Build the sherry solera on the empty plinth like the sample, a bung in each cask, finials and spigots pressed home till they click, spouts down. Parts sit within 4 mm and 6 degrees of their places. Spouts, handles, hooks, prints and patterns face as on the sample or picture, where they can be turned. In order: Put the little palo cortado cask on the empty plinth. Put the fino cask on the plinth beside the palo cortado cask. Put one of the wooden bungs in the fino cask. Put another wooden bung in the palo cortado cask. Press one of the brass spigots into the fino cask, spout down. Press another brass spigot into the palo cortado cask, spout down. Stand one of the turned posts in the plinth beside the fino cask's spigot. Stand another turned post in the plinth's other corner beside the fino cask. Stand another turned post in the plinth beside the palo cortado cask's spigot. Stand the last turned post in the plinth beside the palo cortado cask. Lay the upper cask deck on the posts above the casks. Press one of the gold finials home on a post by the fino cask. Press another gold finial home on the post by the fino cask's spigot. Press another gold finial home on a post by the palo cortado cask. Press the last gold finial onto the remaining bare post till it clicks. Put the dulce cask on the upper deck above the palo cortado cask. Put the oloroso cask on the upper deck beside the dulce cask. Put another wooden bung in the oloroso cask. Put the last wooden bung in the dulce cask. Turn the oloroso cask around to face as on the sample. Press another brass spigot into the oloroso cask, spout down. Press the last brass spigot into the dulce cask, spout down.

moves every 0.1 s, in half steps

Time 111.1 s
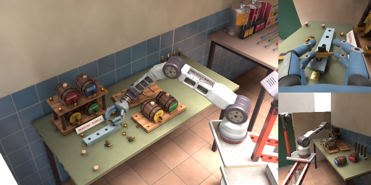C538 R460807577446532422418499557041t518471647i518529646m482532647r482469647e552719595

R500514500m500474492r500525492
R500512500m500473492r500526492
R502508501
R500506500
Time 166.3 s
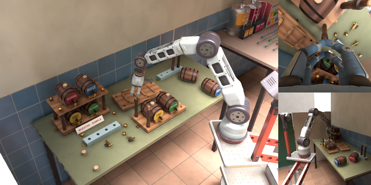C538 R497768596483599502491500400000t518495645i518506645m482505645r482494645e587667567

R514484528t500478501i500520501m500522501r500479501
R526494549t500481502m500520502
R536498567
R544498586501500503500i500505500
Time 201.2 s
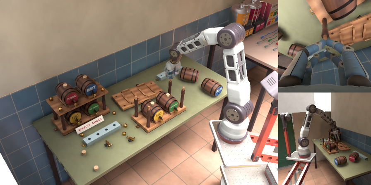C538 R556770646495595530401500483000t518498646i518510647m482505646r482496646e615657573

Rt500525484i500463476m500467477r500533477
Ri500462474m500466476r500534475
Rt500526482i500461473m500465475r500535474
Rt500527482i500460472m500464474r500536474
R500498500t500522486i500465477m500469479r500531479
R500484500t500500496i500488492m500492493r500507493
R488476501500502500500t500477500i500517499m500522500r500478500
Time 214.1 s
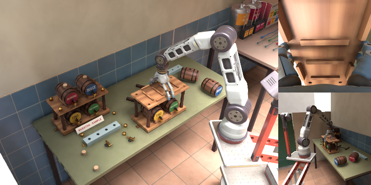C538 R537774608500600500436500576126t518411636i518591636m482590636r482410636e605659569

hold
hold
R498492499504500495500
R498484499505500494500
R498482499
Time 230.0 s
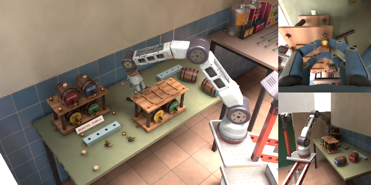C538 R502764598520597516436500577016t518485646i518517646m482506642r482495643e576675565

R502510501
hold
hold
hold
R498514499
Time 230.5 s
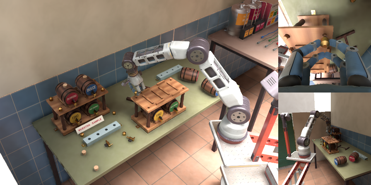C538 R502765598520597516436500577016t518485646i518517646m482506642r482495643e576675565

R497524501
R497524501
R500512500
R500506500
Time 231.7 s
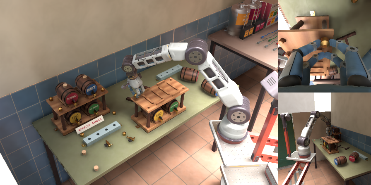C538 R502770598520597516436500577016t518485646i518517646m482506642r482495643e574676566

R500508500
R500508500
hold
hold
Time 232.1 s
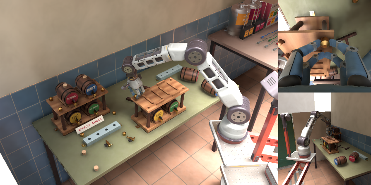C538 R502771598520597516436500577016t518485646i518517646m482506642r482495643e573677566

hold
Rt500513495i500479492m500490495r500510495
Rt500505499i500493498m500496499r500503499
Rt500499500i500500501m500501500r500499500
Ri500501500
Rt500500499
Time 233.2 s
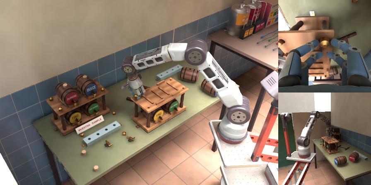C538 R502771598520597516436500577033t518476646i518525647m482516644r482485644e573677566

Ri500505500m500512502r500487502
Ri500501500m500507501
Ri500499500m500504501
Rr500498500
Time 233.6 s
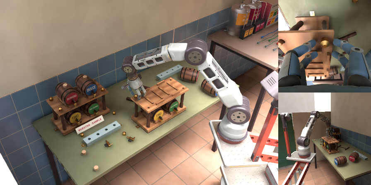C538 R502771598520597516436500577042t518471647i518529647m482528647r482472646e573677566

hold
hold
R500486500t500503500i500496500m500496500r500503500
R500470500t500505500i500495500m500494500r500504500
R500462500t500505500i500494500r500504500
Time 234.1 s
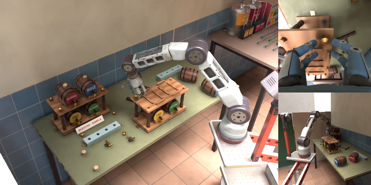C538 R502768598520597516436500577035t518475647i518525647m482524647r482474646e574676565

R500468500t500505500i500494500m500494500r500504500
R500480500t500505500i500495500m500494500r500504500
Rt500505500i500494500m500494500r500504500
R500502500t500505500i500494500m500494500r500504500
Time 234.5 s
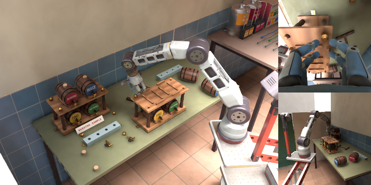C538 R502764598520597516436500577022t518481646i518519647m482518647r482479646e575675565

R500506500t500505500i500494500m500494500r500504500
R500508500t500505500i500494500m500494500r500504500
R500506500t500505500i500494500m500494500r500504500
R500506500t500505500i500494499m500494499r500504500
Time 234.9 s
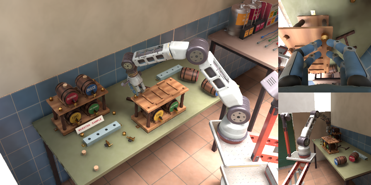C538 R502765598520597516436500577008t518487646i518512647m482511647r482483646e575675565

Rt500505500i500494499m500494499r500504500
R499504502t500505500i500495500m500494500r500504500
Rt500505500i500496500r500504500
Rt500505500i500501500r500504500
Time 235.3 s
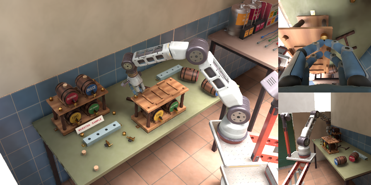C538 R501766598520597516436500577000t518493647i518507647m482505647r482488646e575675565

Rr500504500
Rr500504500
R501500498r500505500
Rr500505500
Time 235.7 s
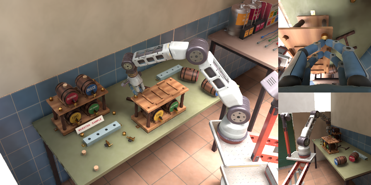C538 R502766598520597516436500577000t518495647i518510647m482505647r482491647e575675565

R501502498i500498499m500498499r500502499
R500508500t500509496i500488495m500487494r500511494
R502512501t500511495i500484493m500482491r500515492
R502518501t500506497i500491496m500490495r500508496
R502524501
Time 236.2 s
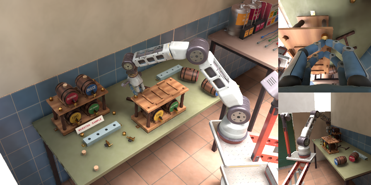C538 R502766598519597516436500577000t518496647i518510646m482504647r482493646e575675565

R502528501r500508497
R504530502i500490497m500491496
hold
R502522501
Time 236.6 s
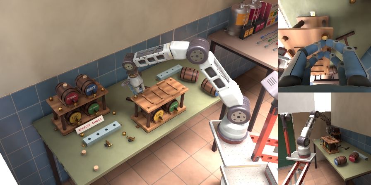C538 R502767598518597516436500577000t518496646i518510646m482504647r482492646e575675565

R502510501
R500500500
R500490500
R500486500
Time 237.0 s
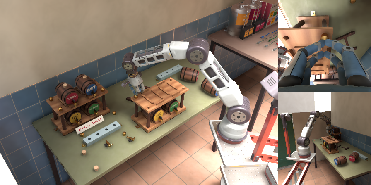C538 R502766598520597516436500577000t518496646i518508646m482504647r482492646e575675565

R500488500t500506497i500491496r500509496
Rt500507497i500490496m500489495r500510496
Rt500508497i500488495m500488494r500512495
Rt500509496i500487494m500487493r500513494
R501498498
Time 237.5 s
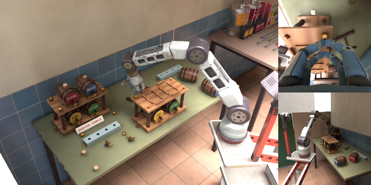C538 R502765598520597516436500577000t518497646i518508646m482503646r482492646e575675565

R495492491500498500500t500501498i500494497m500495496r500506497
R489488482500496500500t500487500i500508499m500511499r500492499
R478490466502490501500t500478500i500518500m500522500r500482500
R470498449503484499500t500480501i500519501m500521501r500481501
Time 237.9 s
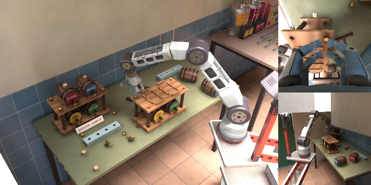C538 R499763593519596518432500574022t518480646i518518646m482517646r482482646e575675563

R461514432504476500500i500512501m500514501r500487501
R455532425504470500500
R456550427506466501500
R464568435507462499500
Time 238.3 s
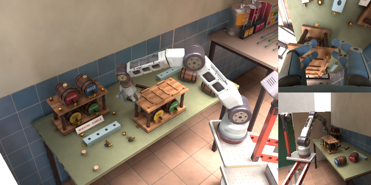C538 R490770579515596525418498558036t518473647i518526646m482526647r482473646e569679556

R471582447508462497500
R476588456508462497500
R479594464508462497500
R483594466509462495500
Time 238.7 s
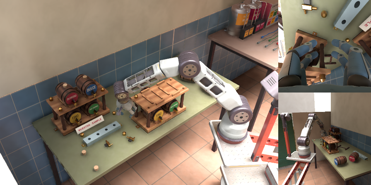C538 R485788571510593534406497534036t518473647i518526646m482526647r482473646e563685550

R484594468509464495500
R484588468509468495500
R486576474506476496500
R487564476504482495500
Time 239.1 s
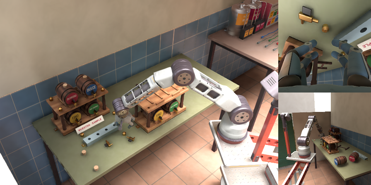C538 R482805565506591541401500514036t518473647i518526646m482526647r482473646e556693544

R490544484503488499500
R494534489503492499500
R498516495
hold
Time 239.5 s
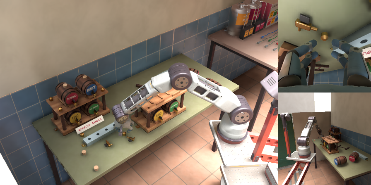C538 R480810563505590542400501509036t518473647i518526646m482526647r482473646e553698542

hold
R500500500
hold
R499504502
R501510503
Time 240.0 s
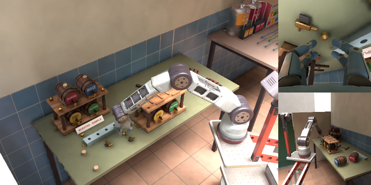C538 R480811563505590542400501509036t518473647i518526646m482526647r482473646e553698542

R502520505
R501526507
R501528507
R500524504
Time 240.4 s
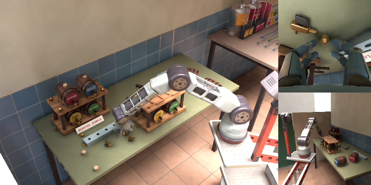C538 R481816565505590542400501509036t518473647i518526646m482526647r482473646e551700543

R500518504
R500512504
hold
R500502500
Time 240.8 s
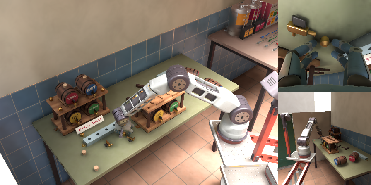C538 R481818565505590542400501509036t518473647i518526646m482526647r482473646e550701543

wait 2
Rt500504500i500497500m500497500r500503500
Rt500508500i500494500m500493500r500507500
Rt500510500i500491500m500490500r500510500
Rt500506500i500489500m500489500r500511500
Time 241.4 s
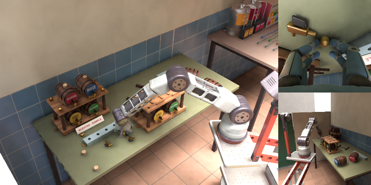C538 R481818565505590542400501509022t518482647i518520646m482519647r482481647e550701543

Rt500506500i500496500m500495500r500505500
Rt500501499i500501500m500496500r500505500
Rt500512495i500485494m500487494r500513494
Rt500521490i500470485m500474486r500526486
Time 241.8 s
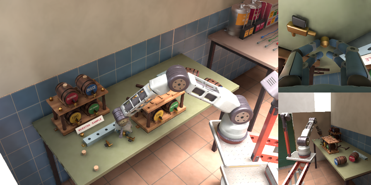C538 R481818565505590542400501509018t518484646i518518646m482508644r482492644e550701543

Rt500524488i500464481m500471483r500528483
Ri500467482m500479487r500520488
Ri500467483m500480488r500520489
Rt500523489i500468484m500480489
hold
R500496500
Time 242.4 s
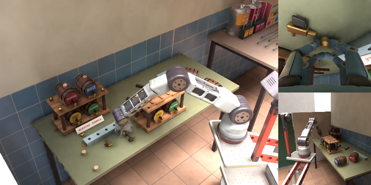C538 R481818565505590542400501509016t518484646i518517646m482505642r482495642e550701543

R504482500
R510462502t500522490i500469485m500481489r500519490
R519438506
R524420509m500482490r500518490
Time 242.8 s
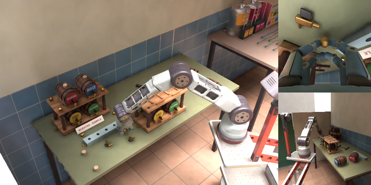C538 R483809566504590542400500509016t518485646i518517646m482505642r482495642e553696543

R533404510t500521490i500470485
R535394509
R537390510
R539390511t501520491i500471486m500483491r500517491
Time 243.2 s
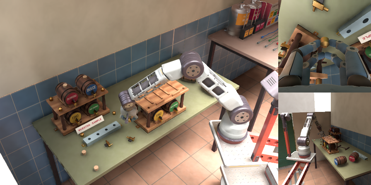C538 R490788568504591542400500509017t518484646i518517646m482505642r482495642e565682545

R544392515
R550396516
R562410519
R572424522
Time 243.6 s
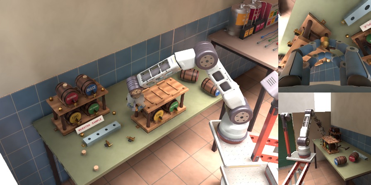C538 R502769571504591542400500509017t519484646i518517646m482505643r482495642e580670547

R577446524r500516491
R572466522
R562482519
R549492513t499520491
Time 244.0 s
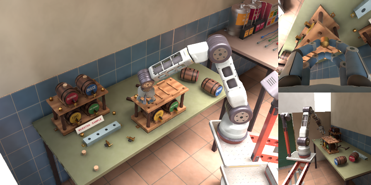C538 R515762576504591542400500509017t519484646i518517646m482505643r482495642e595662549

R529508509
R514518504
R504516502
hold
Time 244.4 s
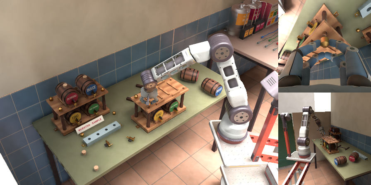C538 R518764576505590542400501509017t518484646i518517646m482505643r482495642e597661549

hold
hold
R498512499
R501524498
R501524498
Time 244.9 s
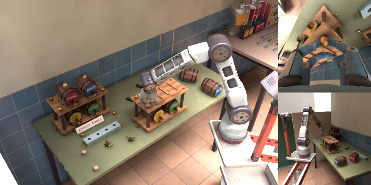C538 R518768576505590542400501510017t518484646i518517646m482505643r482495642e595661549

R500512500
R500506500
R500506500
hold
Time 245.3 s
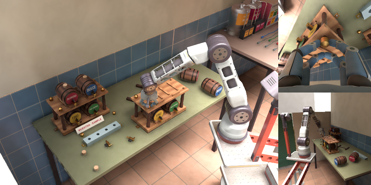C538 R518769576505590542400501509017t518484646i518517646m482505643r482495642e595662549

R500504500
hold
hold
hold
R500502500
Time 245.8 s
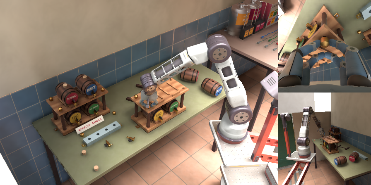C538 R518769576505590542400501509017t518484646i518517646m482505643r482495642e594662549

R500506500
R500510500
R500510500
R500506500
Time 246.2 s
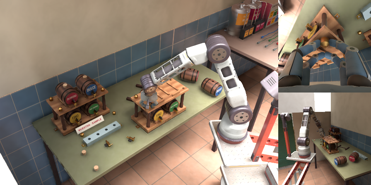C538 R518771576505590542400501509017t518484646i518517646m482505643r482495642e594662549

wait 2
R500502500t500510496i500485494m500491496r500508496
Rt500501500i500499500m500499500r500501500
Rt500499500i500501500m500501500r500499500
hold
Rt500500499
Rt500499500i500501500m500501500r500499500
Rt500495500i500504500m500505500r500495500
Rt501490500i500509500m500514502r500487502
